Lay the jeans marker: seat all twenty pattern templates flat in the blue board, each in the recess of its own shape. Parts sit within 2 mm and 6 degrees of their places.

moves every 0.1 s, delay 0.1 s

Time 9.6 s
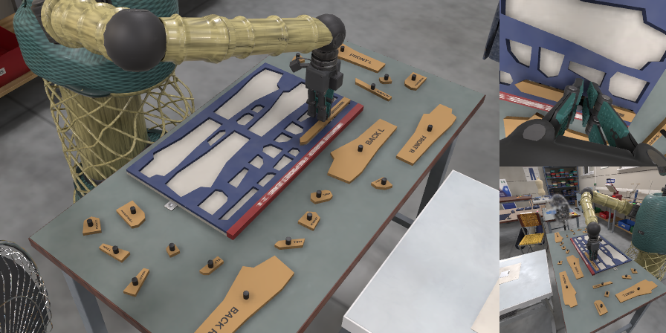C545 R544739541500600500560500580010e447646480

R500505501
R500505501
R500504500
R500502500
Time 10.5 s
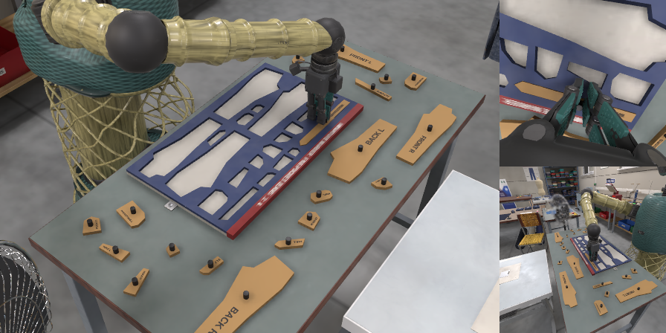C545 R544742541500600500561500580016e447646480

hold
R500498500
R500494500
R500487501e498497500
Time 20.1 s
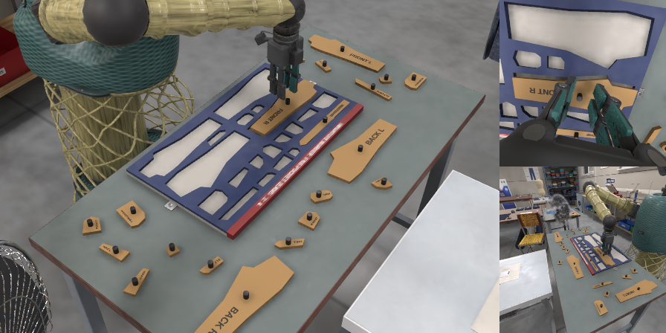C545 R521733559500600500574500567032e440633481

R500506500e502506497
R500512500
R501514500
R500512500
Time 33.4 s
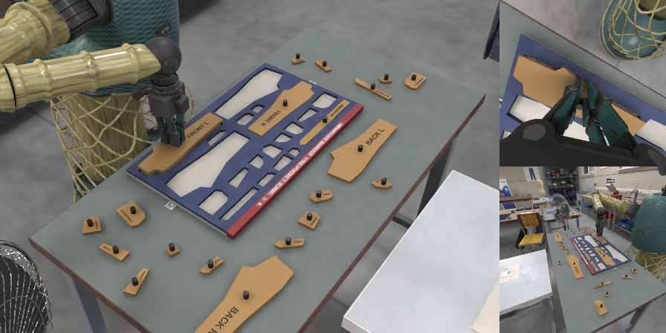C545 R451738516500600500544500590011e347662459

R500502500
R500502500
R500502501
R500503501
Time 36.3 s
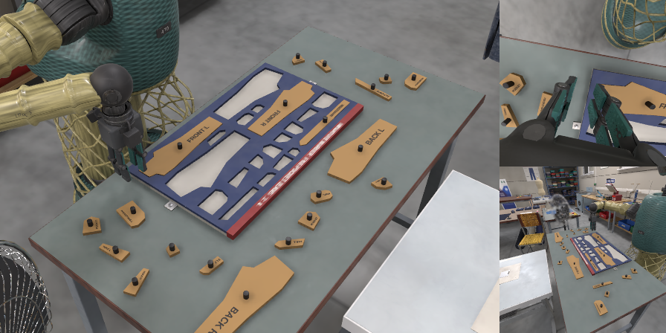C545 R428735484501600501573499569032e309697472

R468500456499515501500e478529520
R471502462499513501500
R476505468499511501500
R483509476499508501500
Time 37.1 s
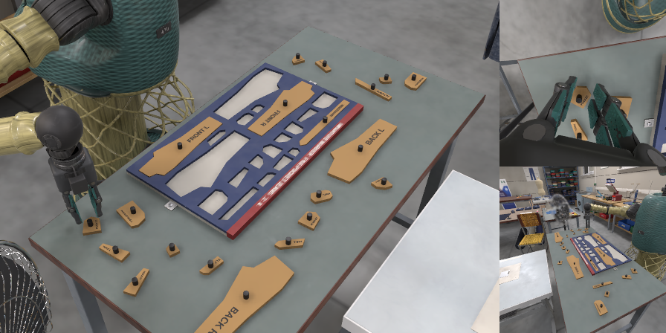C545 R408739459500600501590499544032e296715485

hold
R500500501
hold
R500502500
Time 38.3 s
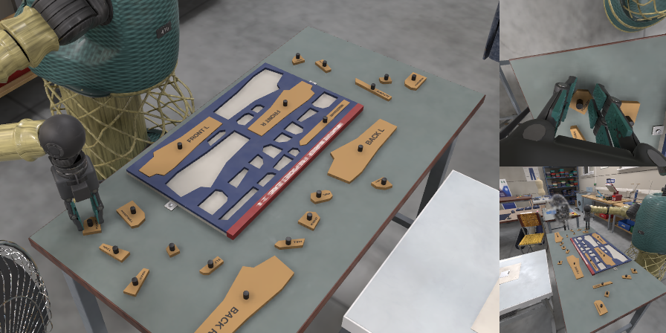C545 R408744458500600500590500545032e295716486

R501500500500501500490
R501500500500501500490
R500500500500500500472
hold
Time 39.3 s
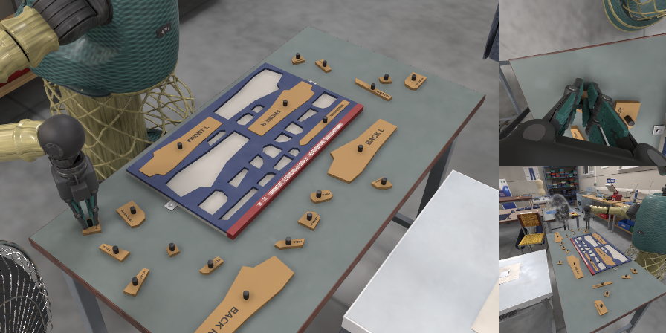C545 R408744458500600500590500544010e295716486

R501484501
R502480501
R507480504500499501500
R514482508500497500500
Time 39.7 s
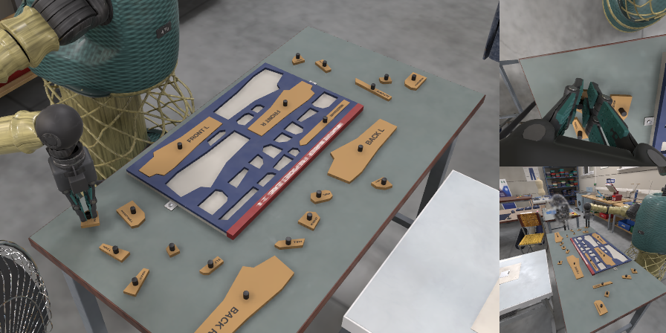C545 R409737458500600500590500544010e296714485

R524486514500495500500
R533490519500493500500
R542494523500492500500
R548497527500491499500
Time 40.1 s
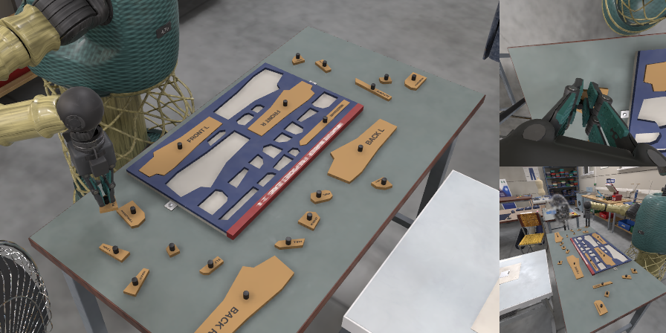C545 R420732465500600500586500552010e303704477

R551499529500490499500
R551500529501489499500
R551500529501489499500
R551500529501490499500
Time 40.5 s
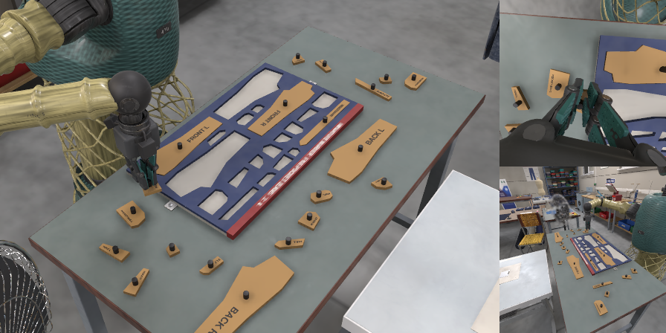C545 R442731477499600500577501564010e321682466

R551500529500490499500
R551500529500490499500
R552499529501490499500
R552499529501490499500e562470495
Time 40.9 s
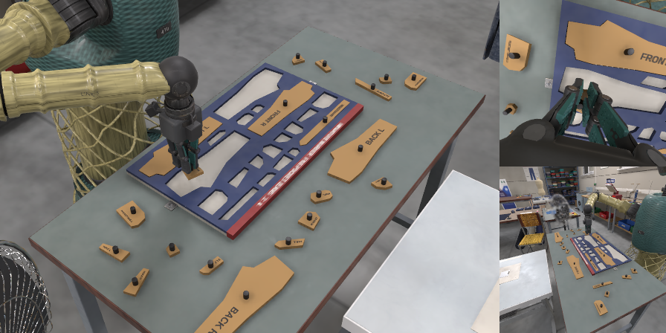C545 R464732489499600500566501575010e346661459

R552500529500489499500e561476497
R551500529500489499500
R552499529501490499500
R551500528501490499500e559485506
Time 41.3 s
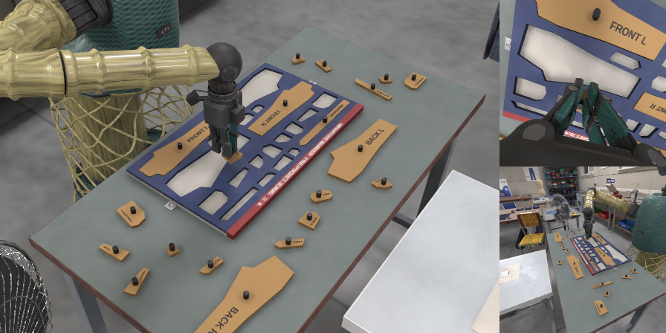C545 R487732501499600500554501584010e375648459

R545502524500491499500e553492507
R538505521500493499500e545496507
R528510515500495499500
R519512510501496499500
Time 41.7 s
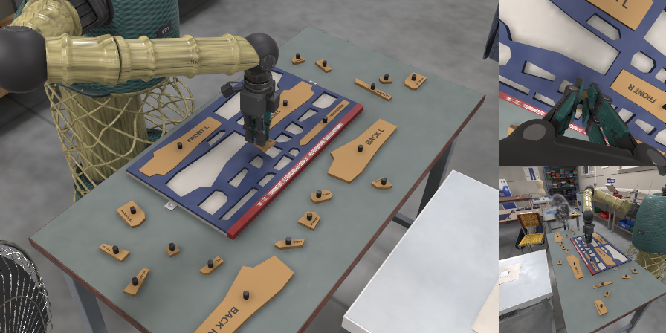C545 R505733512499600500543501590010e399643462

R510512505
R503509501500499499500
R500505500
hold
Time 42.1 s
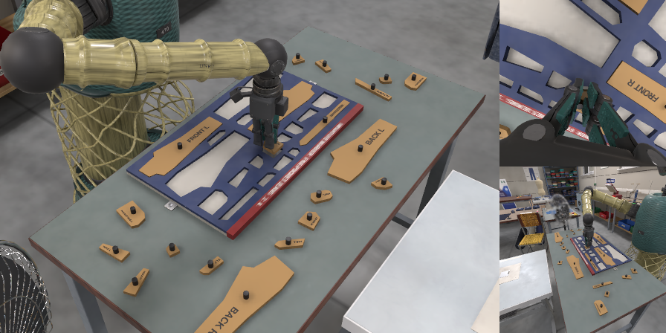C545 R508738513500600500540500591010e405645463

hold
R500502501
R500503501
R500503500
R500502500
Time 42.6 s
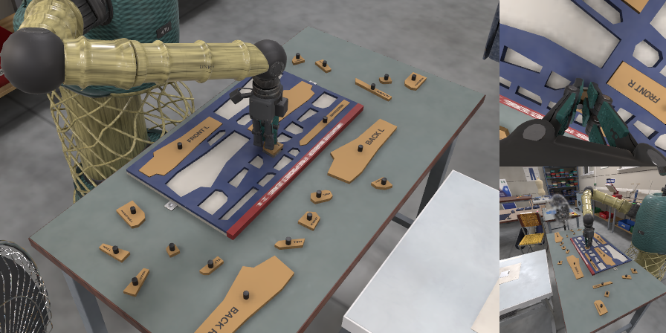C545 R508739513500600500540500591010e406645463

R500502500
R500503500
R500504500
R500504501
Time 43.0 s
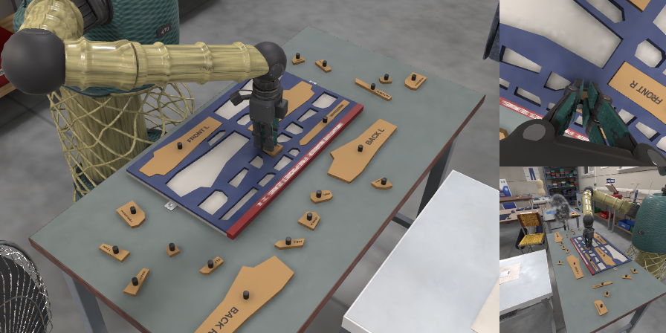C545 R508740513500600500540500591010e406645463

R500504501
R500504501
hold
R500501500
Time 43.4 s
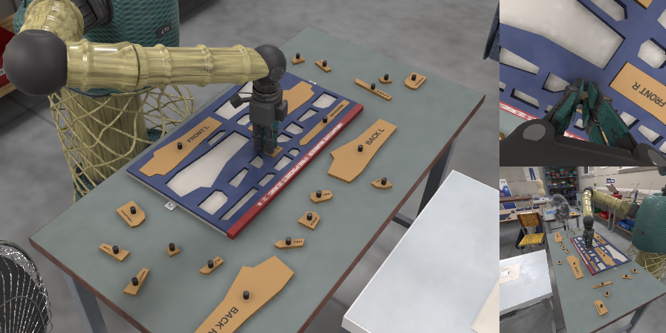C545 R508742513500600500540500591010e406646463

hold
hold
R500501500500500500510
R500501500500500500509
hold
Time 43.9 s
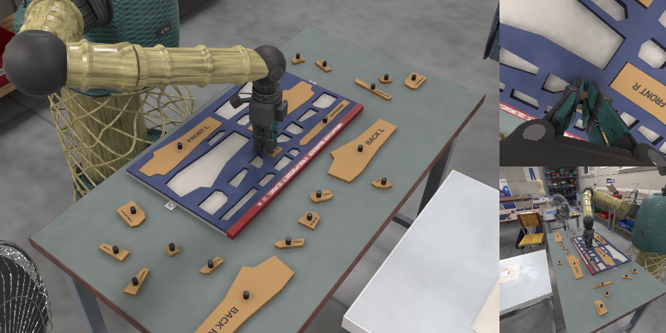C545 R508742513500600500540500591011e406646462

hold
R500498501
R500494501
R500488500e497498500
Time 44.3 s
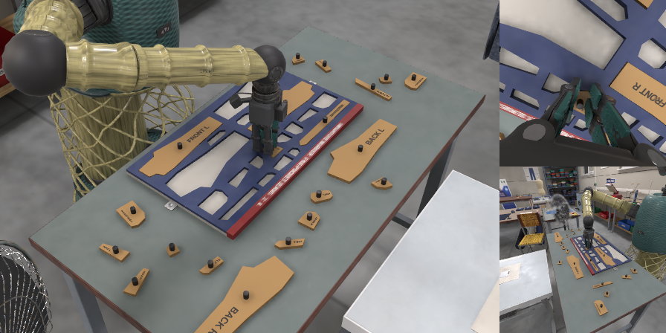C545 R508742513500600500540500591020e406646462

R500481500e494496500
R504483499500501500512
R510490497500502500500
R519498494500504500500
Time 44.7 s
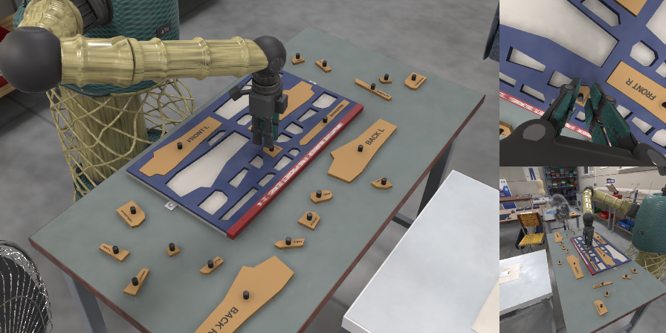C545 R509735513500600500541500591020e405644463

R529500489500505500500
R538500486500506500500e528502507
R546500484500508500500e533504508
R549500482500509500500e536504510
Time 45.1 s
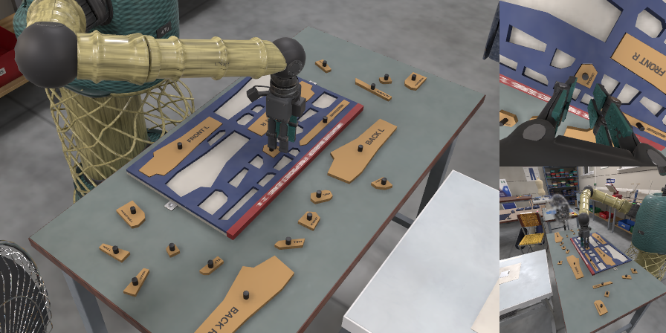C545 R521734508500600500547500588032e413644465

R551500481499510500500e538505512
R551500481499510499500e538506513
R551500481499509499500e538507515
R551499481499509499500e540508517
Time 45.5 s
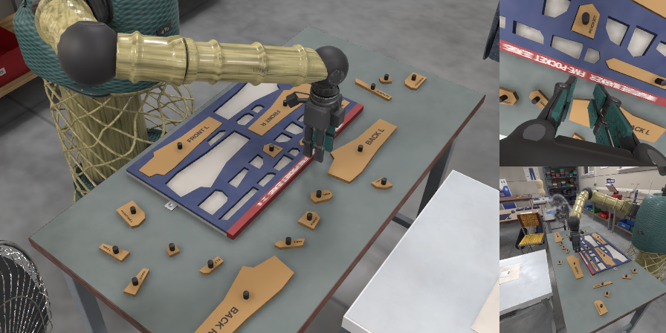C545 R542735500499600501560500580032e430646470

R551500482499509499500e539510518
R548501482499509499500e538512518
R541504484499508499500e533512517
R532508488499506499500e527513514
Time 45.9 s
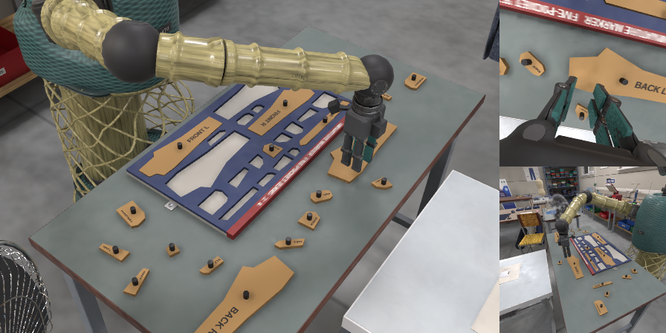C545 R564735492499600501570500572032e448651478

R523511491499504499500
R513511495
R505505498499501499500
hold
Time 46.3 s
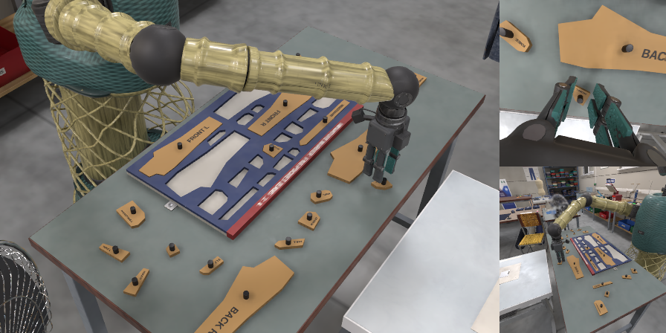C545 R574739488499600500574500567032e457656483

hold
hold
R500505500
R500509500
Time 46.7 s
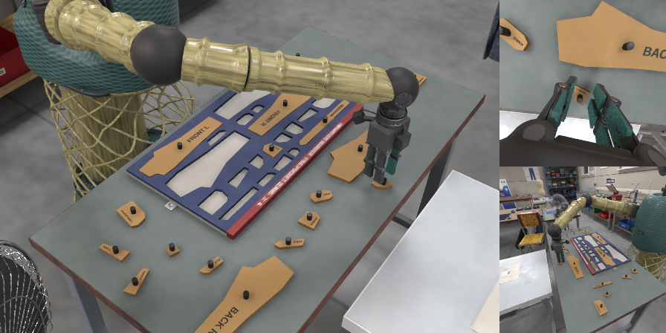C545 R575739488500600500574500567032e457656483

R500510500
R500508500
R500505501
R500503501
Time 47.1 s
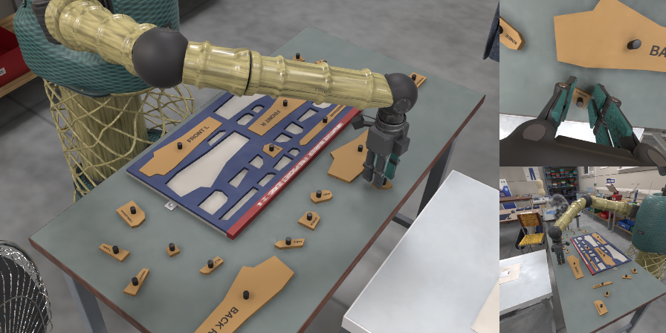C545 R575743488500600500574500567032e458657483

hold
R500500500501500500468
hold
R500500500500500500500
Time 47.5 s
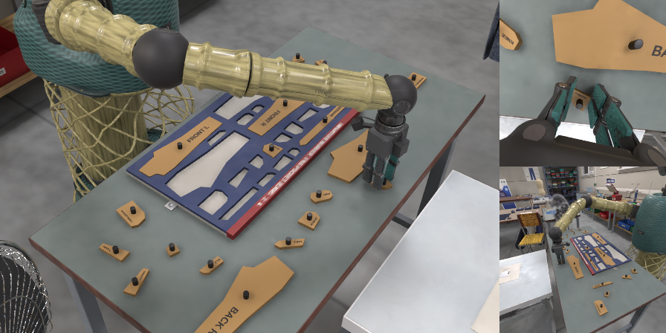C545 R575744488500600500574500567028e458658483

hold
hold
hold
R500495500
R500490500
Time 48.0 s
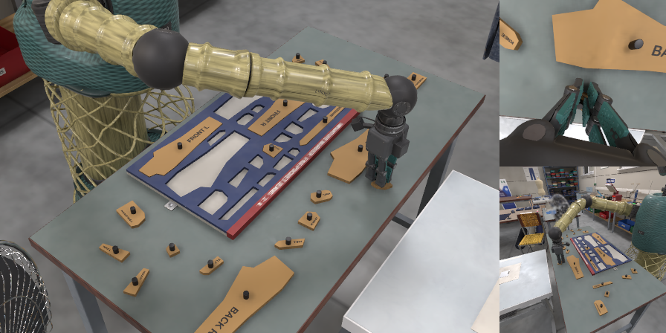C545 R575744488500600500574500567011e458658483

R500483500
R498480501e496491500
R493480505500499500500e490491496
R486483510500497500500
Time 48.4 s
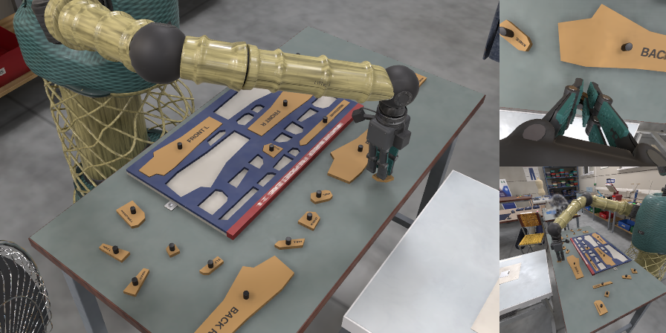C545 R574737488500600500574500567011e457655483

R475487516500495500500
R465491522500494501500
R456495528500493501500e467487484
R450499532501491501500
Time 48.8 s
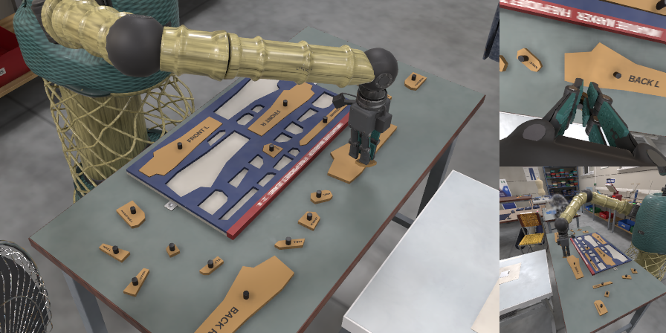C545 R562732496501600499569500572011e447648479

R446500534501490501500
R446499534501491501500e465489487
R446500535501491501500e465492487
R447501534501490501500e469494489
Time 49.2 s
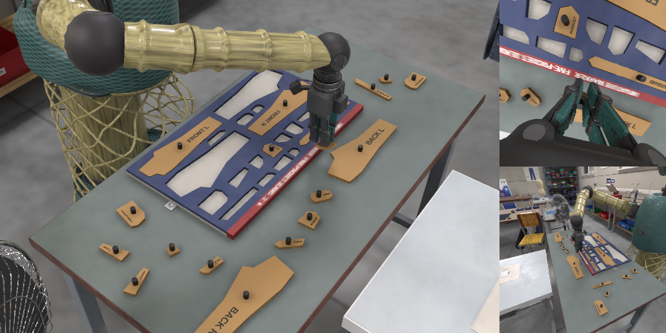C545 R539731511501600499558500581011e431642472

R453502530501491501500e474495492
R461505526501493501500e480498494
R472510519500495501500e488501495
R481513513500497501500
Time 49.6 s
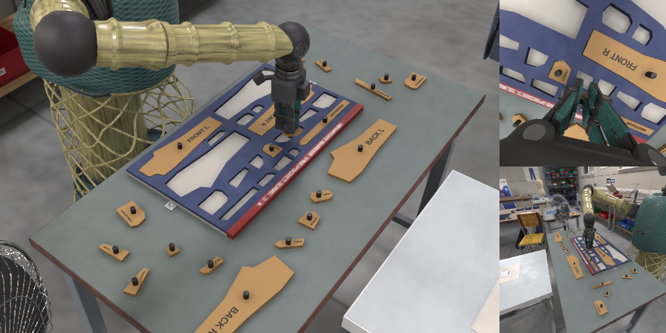C545 R520733523501600500548500588011e419640469

R490513507
R497510502
R500505500
hold
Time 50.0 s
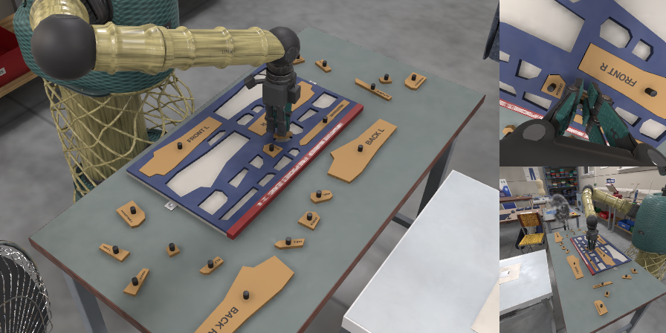C545 R517738525500600500547500588011e418641468

R500500501500499500500
hold
hold
R500501500
R500502500
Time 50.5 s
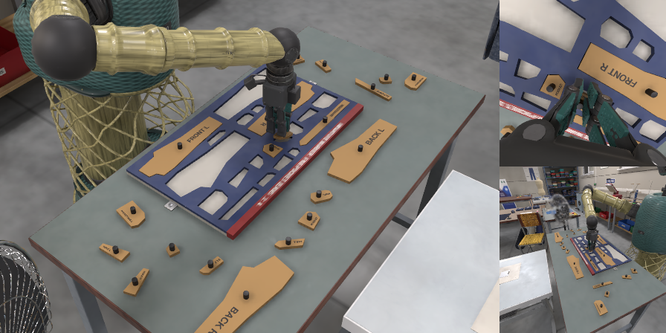C545 R517738525500600500546500589011e418641468

R500503500
R500503500
R500502501
R500502501
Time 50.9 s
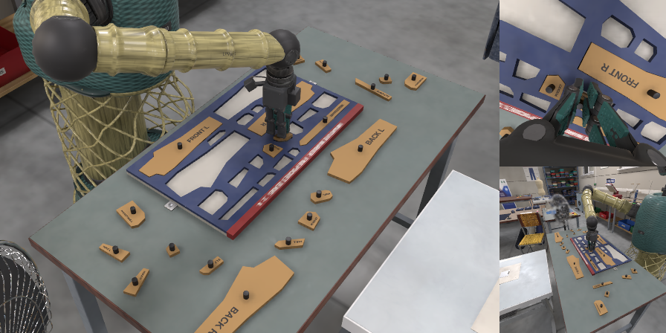C545 R517739525500600500546500589011e419642468

R500503500
R500505500
R500505500
R500504501
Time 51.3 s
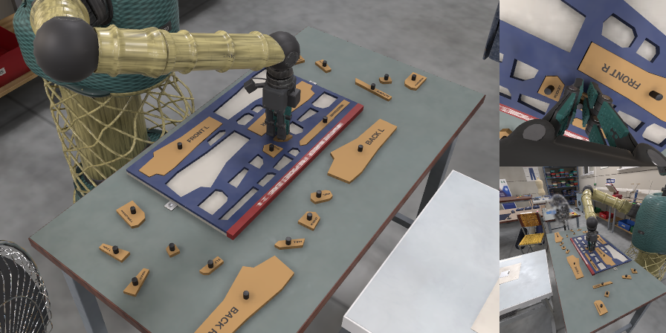C545 R517741525500600500546500589011e419642468

hold
hold
hold
R500501500500500500510
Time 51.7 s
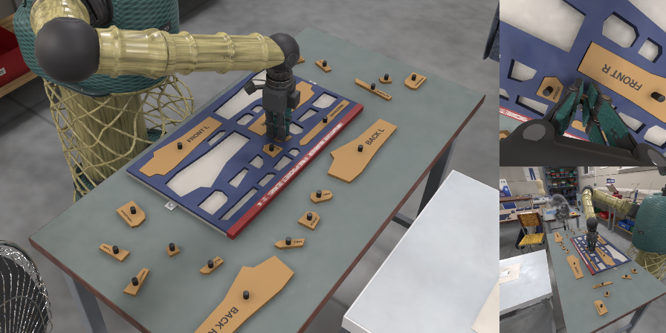C545 R517742525500600500546500589011e419643467

R500501500500500500509
hold
hold
R501499500
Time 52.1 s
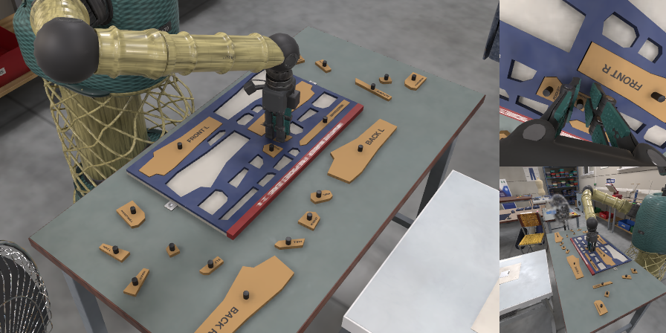C545 R517742525500600500546500589020e419643467

R501495500
R500488501e497498500
R500481501e494495500
R503482503500503500512e499493503
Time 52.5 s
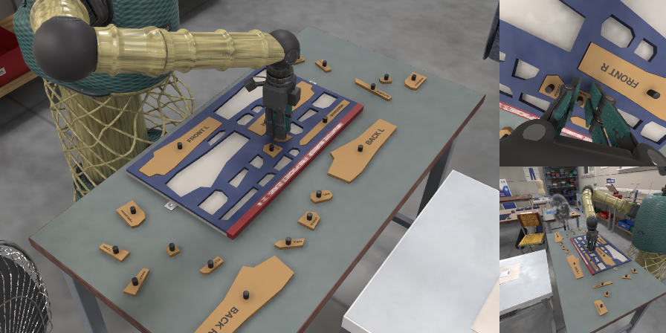C545 R517738525500600500546500589020e419642467

R509489507500506500500
R518496514500512501500
R526500520500518501500
R534500527500524500500e540492522
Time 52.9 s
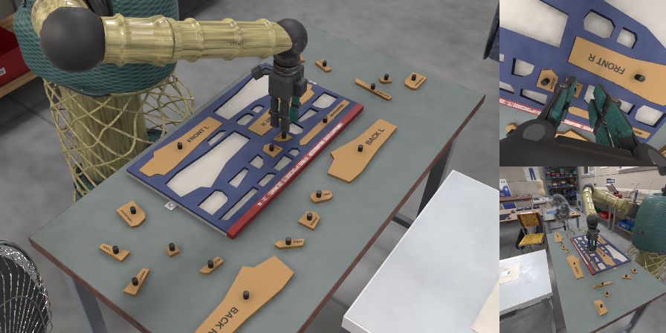C545 R522734529500600500558500582032e422639470

R541500533500529499500e546492527
R545500535500532499500e550491533
R547500537500533500500e550491536
R546500537500532500500e547493538
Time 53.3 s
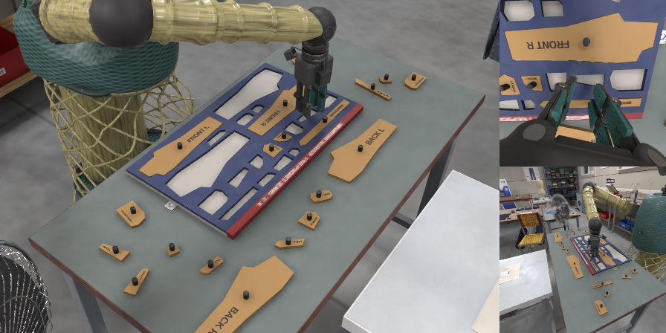C545 R540734543500600500587500549032e442635482

R546500536500532499500e544494540
R546500536500533499500e542496542
R546500536500533499500e541498543
R546500536499533499500e540500545
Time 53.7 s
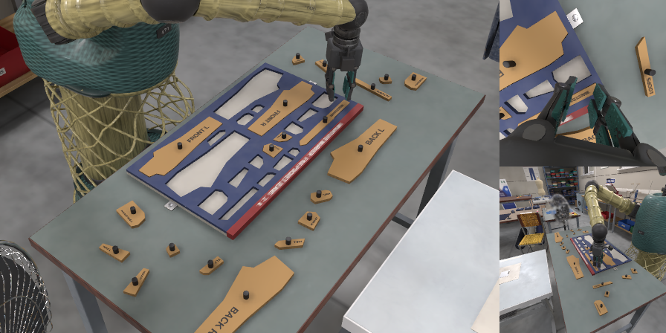C545 R561734559499600500600501502032e462632500

R547500536499533499500e538502547
R544502534500531499500
R538503529500526499500
R529506522500521499500
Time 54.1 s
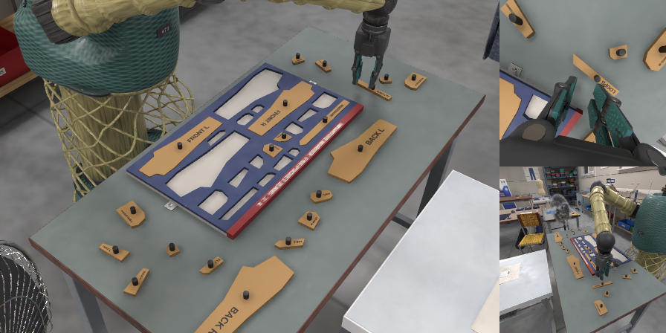C545 R580735574499600500590501456032e479634520

R520511515500515499500
R512512508500508499500
R505506504500503499500
hold
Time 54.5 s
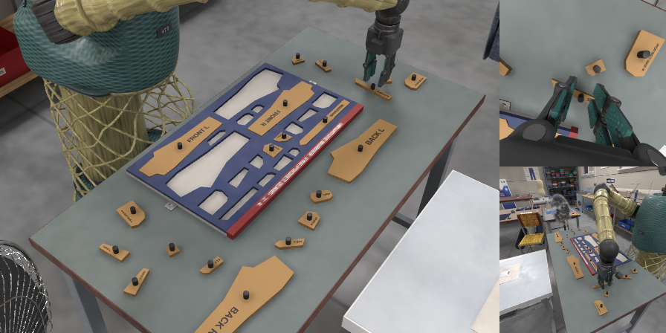C545 R588739580499600500580501440032e487637531

hold
hold
hold
R500505499e501505497
R500509499e502507497
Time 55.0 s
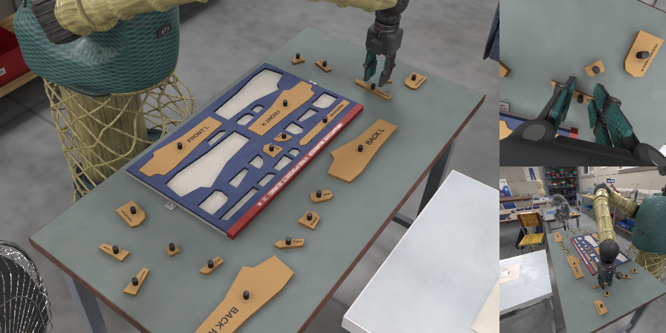C545 R588739580500600500580500440032e487637531

R501511500e502506499
R501508501e502504500
R500505501
R500503500
